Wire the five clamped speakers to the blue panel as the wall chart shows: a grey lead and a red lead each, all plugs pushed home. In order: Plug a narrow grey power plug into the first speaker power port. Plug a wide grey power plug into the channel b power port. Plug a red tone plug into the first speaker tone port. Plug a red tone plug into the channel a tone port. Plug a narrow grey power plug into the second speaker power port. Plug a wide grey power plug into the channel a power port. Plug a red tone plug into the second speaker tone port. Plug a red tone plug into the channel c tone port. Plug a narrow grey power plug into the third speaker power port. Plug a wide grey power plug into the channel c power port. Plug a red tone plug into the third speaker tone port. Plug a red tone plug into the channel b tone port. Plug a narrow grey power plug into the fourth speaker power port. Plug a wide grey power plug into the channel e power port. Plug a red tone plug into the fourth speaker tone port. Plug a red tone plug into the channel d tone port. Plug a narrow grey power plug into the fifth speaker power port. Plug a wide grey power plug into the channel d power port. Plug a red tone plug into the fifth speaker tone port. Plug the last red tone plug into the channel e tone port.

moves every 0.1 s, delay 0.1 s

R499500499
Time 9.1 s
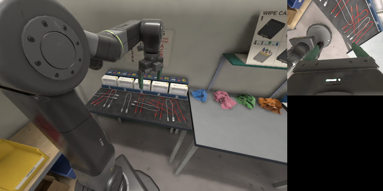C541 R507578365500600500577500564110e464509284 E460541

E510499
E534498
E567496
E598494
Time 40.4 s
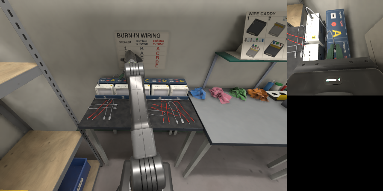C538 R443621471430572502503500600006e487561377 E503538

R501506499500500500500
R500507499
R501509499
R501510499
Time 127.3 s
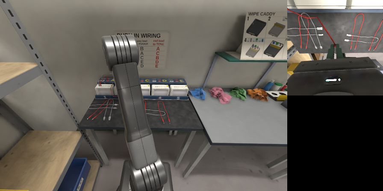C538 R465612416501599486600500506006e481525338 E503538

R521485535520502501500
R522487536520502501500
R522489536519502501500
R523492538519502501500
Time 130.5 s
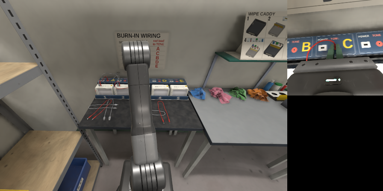C538 R496623469502572570600500498006e492531351 E503538

R500510499
hold
hold
R501503499
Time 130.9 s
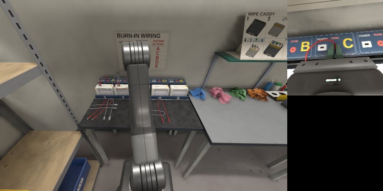C538 R496624470502571570600500498006e492532352 E503538

R501501499498500500517
hold
hold
hold
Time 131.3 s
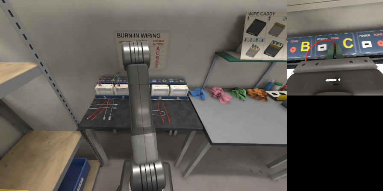C538 R496624469502572569600500498009e492532352 E503538

R500496497
R500487489
R500477479498500500500
R500468470495500501500
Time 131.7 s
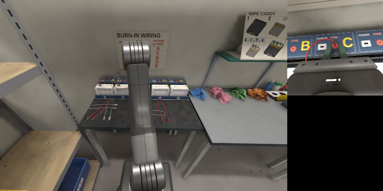C538 R496623467502573569600500498023e492530349 E503538

R499462466491500501500
R499461467486500500500
R499463471482500500500
R498470476481499500500
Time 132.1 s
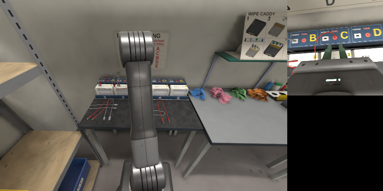C538 R496607454501581559600500498023e493522336 E503538

R495476480481497500500
R490483483481494500500
R486490484482492499500
R482496485484489499500
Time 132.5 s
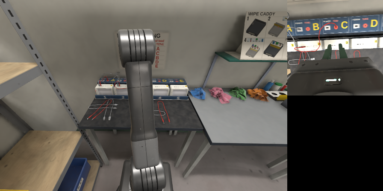C538 R493597445499594535600500503023e493521335 E503538

R479498485485487499500
R477500484486487498500
R477502484487486497500
R476503484488486496500
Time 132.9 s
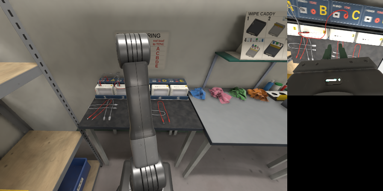C538 R484596439498599512598500520023e490524340 E503538

R475504484488486496500
R474506483488485496500
R474507484489485495500
R473508484490486494500
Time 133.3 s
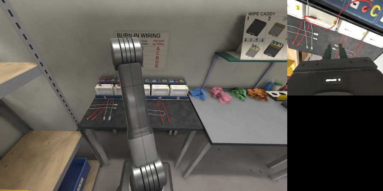C538 R473598432503600494591500542023e483528344 E503538

R472509483490486494500
R472511482490485494500
R472512482491485493500
R471514482491485492500
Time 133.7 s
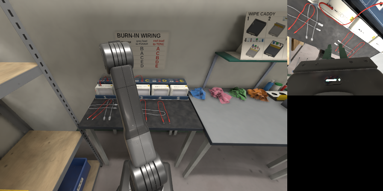C538 R461602425515597481579500561023e474533347 E503538

R471515483492485492500
R472518484492485492500
R473521483492486491500
R474525484493486490500
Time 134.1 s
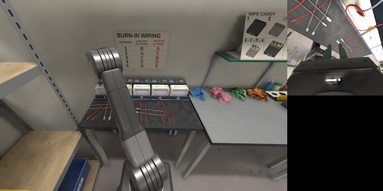C538 R448609418532591474563500578023e463538349 E503538

R476528485494485490500
R478533487494485490500
R481538489495486489500
R485542491496488489500
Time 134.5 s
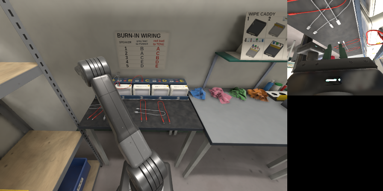C538 R437622412552582475544500590023e450547350 E503538

R489543493496489490500
R494538496497491492500
R498529498498494495500
R501515499500497497500
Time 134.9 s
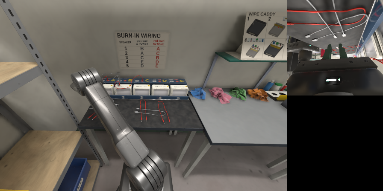C538 R431640409568571480528500596023e438560352 E503538

R501504499
hold
hold
hold
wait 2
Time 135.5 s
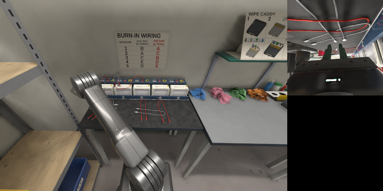C538 R431644409570569482526500597023e436562352 E503538

R511505496500498501500
R521511494500496501500
R522513494500495500500
R517513495500496500500
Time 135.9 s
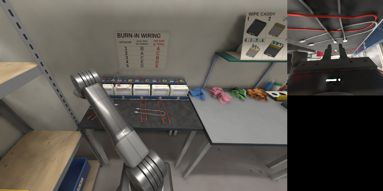C538 R437648408570570484522500598023e438560352 E503538

R512512496
R507509497500499501500
R503505498
hold
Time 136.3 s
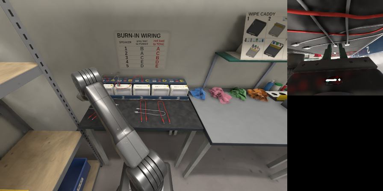C538 R441653407570570486519500598023e440558352 E503538

hold
R501499499500500500477
hold
hold
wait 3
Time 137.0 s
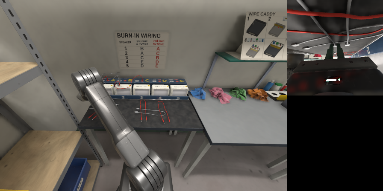C538 R441653407570570486519500598011e440558352 E503538

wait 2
R500484500502497502500
R499468500504495505500
R499455500505494508500
R499450500506493510500
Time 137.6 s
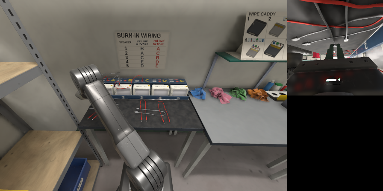C538 R441646407568573491515498599011e442552348 E503538

R498446501506492511500
R497445501506492511500
R497445501506493512500
R497445501507494512500
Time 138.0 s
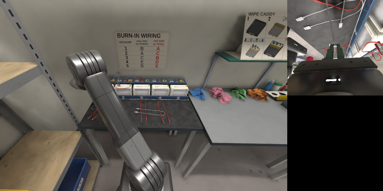C538 R439623408556583505504491599011e453535336 E503538

R497445501507494513500
R496446501506493513500
R497445501506494513500
R497444501506494513500
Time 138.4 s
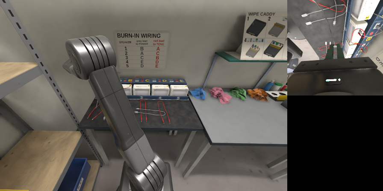C538 R437600408538591519497481598011e465523324 E503538

R497444501506494514500
R497445501506495514500
R497444501506495513500
R497444501506495513500
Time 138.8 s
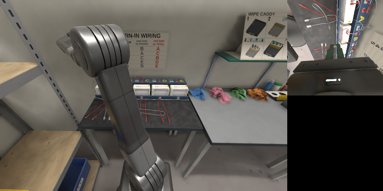C538 R435575409516594530494471595011e476516315 E503538

R498444501506496514500
R499444500506496514500
R499444500506496513500
R499445500506497513500
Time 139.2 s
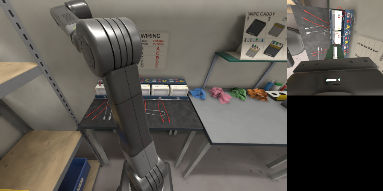C538 R434551410495592539494461592011e483513309 E503538

R499452500505497511500
R500461500504498509500
R500478500503499505500
R501492500
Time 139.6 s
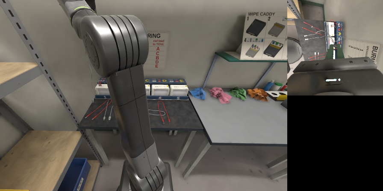C538 R433530410479587545497453588011e485513308 E503538

hold
hold
R501500499
hold
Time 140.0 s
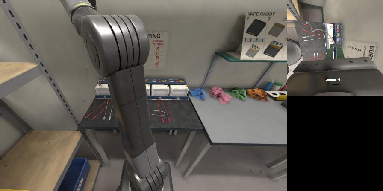C538 R433528410477586546497452588011e486513307 E503538

hold
hold
hold
hold
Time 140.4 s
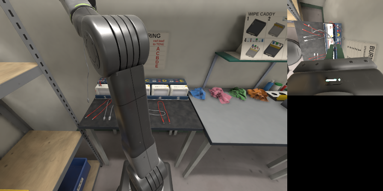C538 R433528410477586546498452588011e486513307 E503538

hold
hold
hold
hold
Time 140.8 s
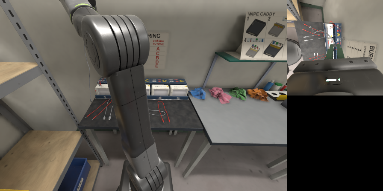C538 R433528410477586546498452588011e486513307 E503538

hold
hold
hold
hold
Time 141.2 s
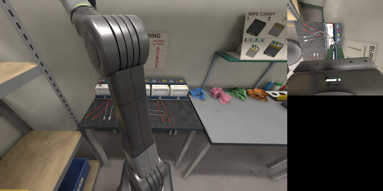C538 R433528410477586546498452588011e485513307 E503538

hold
hold
hold
hold
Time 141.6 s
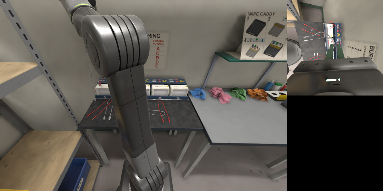C538 R433528410477586546498452588011e485513307 E503538

hold
hold
hold
hold
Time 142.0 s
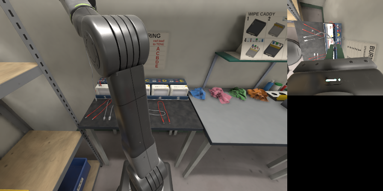C538 R433528410477586546498452588011e485513307 E503538

hold
hold
hold
hold
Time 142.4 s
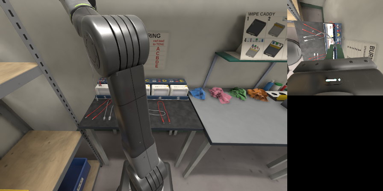C538 R433528410477586546498452588011e485513307 E503538

hold
hold
hold
hold
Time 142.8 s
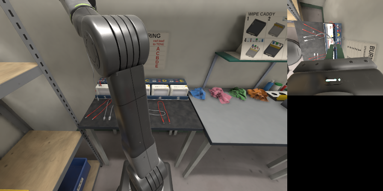C538 R433528410477586546498452588011e485513307 E503538

hold
hold
hold
hold
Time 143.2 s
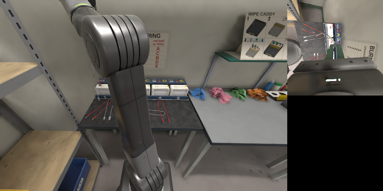C538 R433528410477586546498452588011e485513307 E503538

hold
hold
hold
hold
